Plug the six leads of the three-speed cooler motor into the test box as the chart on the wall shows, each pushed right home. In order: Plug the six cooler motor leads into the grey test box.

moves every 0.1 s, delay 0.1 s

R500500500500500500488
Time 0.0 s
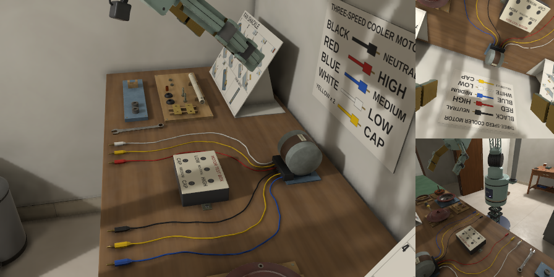C532 R507556415563568537452497588176e389411339

R497504500497497500500
R493510499492493501476
R489518497488488502500
R485524496484483503477
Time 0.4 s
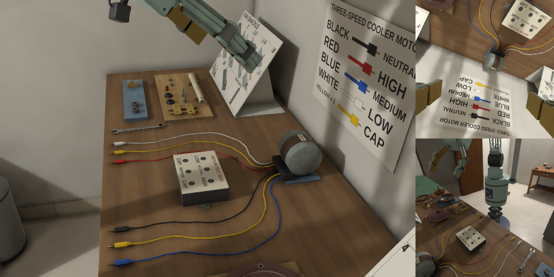C532 R505559414560571536446503584156e389411339

R484523496485483503500
R487517498488487503500
R490512498491490503500
R491512499492491503500
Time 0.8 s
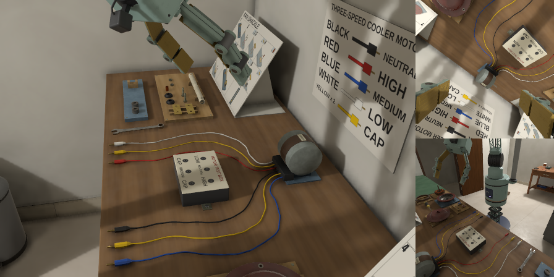C532 R500567413551579534430515570140e392412341

R490512500493491503500
R488515498492488503488
R483523496488481505500
R478529496485475507476
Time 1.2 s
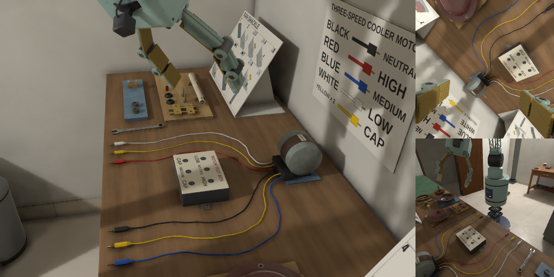C532 R495574412542585531418521553135e394413342

R476530496485474507500
R476530495486474508488
R476529495488473509500
R477530495489473510485
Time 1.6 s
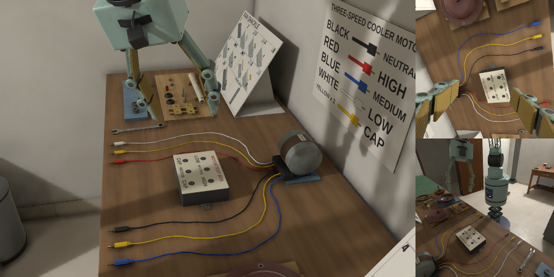C532 R485586410523594524403520514105e401415347

R477529494490473510500
R477529495492473511485
R478529495493474512500
R478528495494474513486
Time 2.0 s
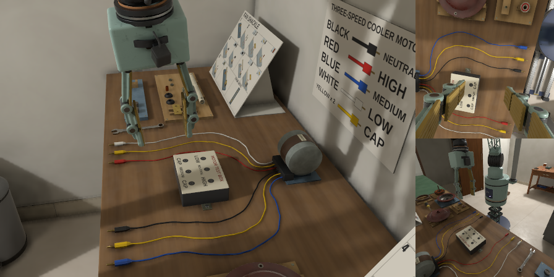C532 R476597408505598517403508477083e411421354

R479527496496474513500
R481528496498474514485
R481528496499475514500
R482527496500475514485
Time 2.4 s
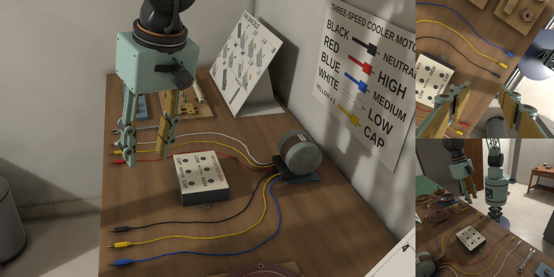C532 R466610406479598507422488439057e425429362

R483526496501475515500
R485526496503476516486
R485527497504477517500
R486526497506478517500
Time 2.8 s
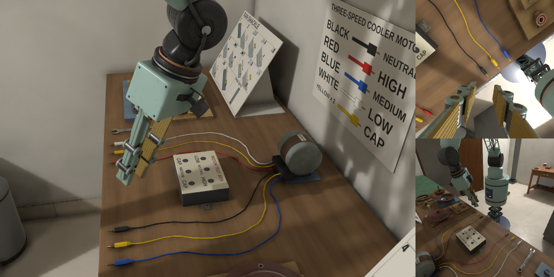C532 R459621404458591498453476415034e440442371

R488526498507478517500
R489526497508479517500
R490526498510480518500
R492525498511481518500
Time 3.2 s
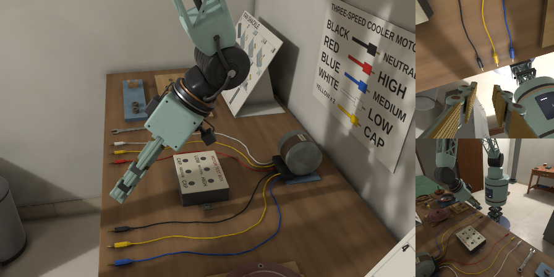C532 R455630404441581491484477404034e455459380

R495523499511483517500
R496519499510486514500
R498515499508490511500
R499510500506494507500
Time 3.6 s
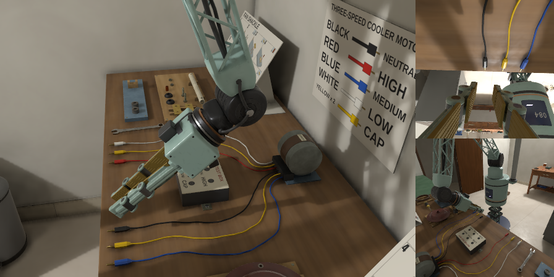C532 R452640403426565484516494401034e468479387

R499506500504497504500
R499503500502498502500
hold
hold
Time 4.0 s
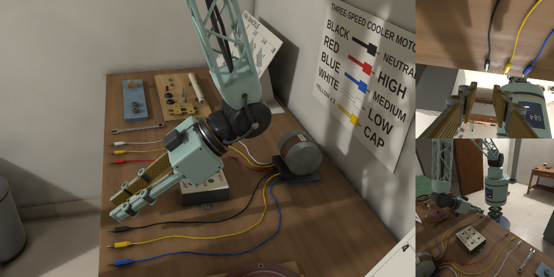C532 R452643403423561484521500402034e472485389

hold
hold
R502515501
R503528502500499500500
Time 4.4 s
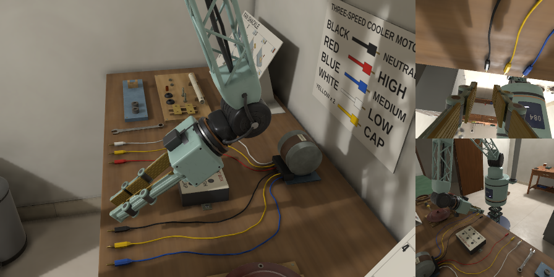C532 R452643403423561484521500402034e472485389

R502531502500499500500
R500524501
R500516500
R500510500
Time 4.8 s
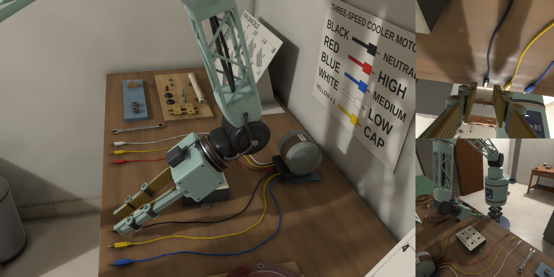C532 R453655403422561483522500402034e476495392

hold
R500501500
hold
R500500500500500500466
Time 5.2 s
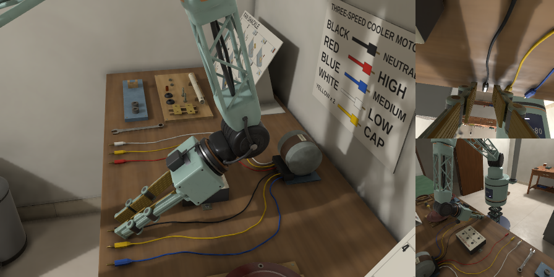C532 R453656403423561483522500402034e477496392

hold
hold
hold
hold
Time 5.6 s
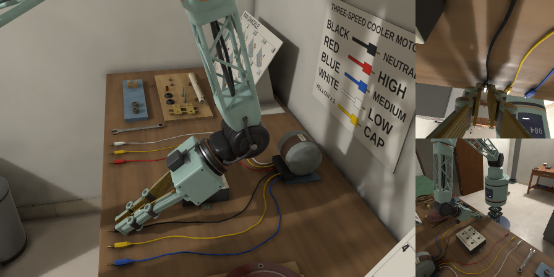C532 R453656403423561483522500402012e477497392

hold
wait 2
R501492500502501496500
R502484501503502492500
R503475502505502488500
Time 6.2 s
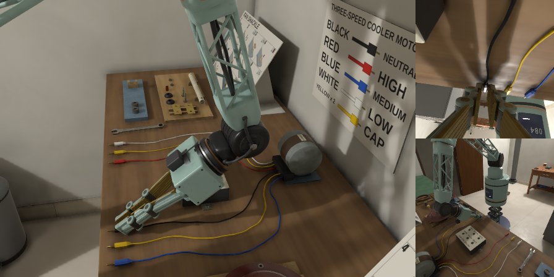C532 R453656403423562483521500402011e476495392

R505472504506502486500
R507470506507501484500
R509470508508501483500
R510471510507501483500
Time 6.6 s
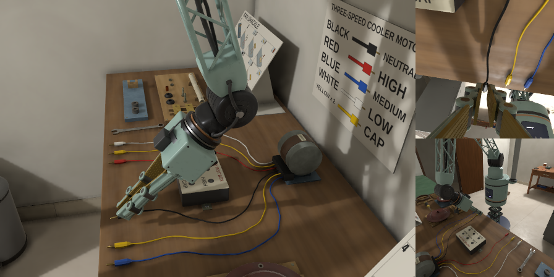C532 R455644405437577492519505402011e465473385

R512473511507502483500
R513476513507501483500
R515478515507501482500
R517480517507500482500
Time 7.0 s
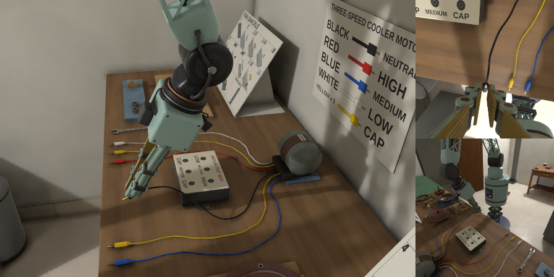C532 R459633410457590502519511402011e449452378

R519482518507500482500
R520485520507500482500
R521487521507500481500
R523491523506500481500
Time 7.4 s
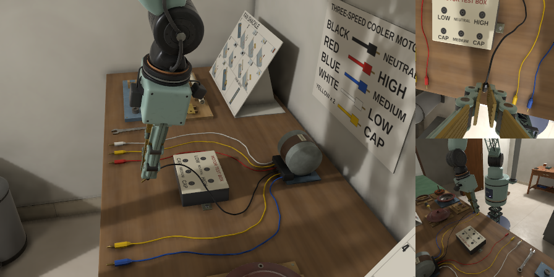C532 R466627416478597510522515404011e436440374

R525493524506500481500
R526497526505500480500
R526499527505499480500
R526503528504499480500
